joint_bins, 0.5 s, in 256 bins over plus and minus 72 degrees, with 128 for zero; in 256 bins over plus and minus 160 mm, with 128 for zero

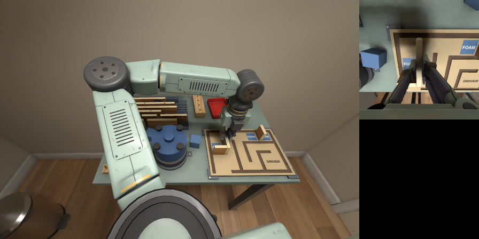R joints -18 107 87 123 74 84 -91, 509 -281 63, -1 1 -100, -23 -97 0, 11. Torso joints 617. Base. Head -14 49. Camera 232 -19 543, 64 -16 -75, -24 -97 0

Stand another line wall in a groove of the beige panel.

128 128 128 128 128 128 128 55 128 128 128 128 128 128
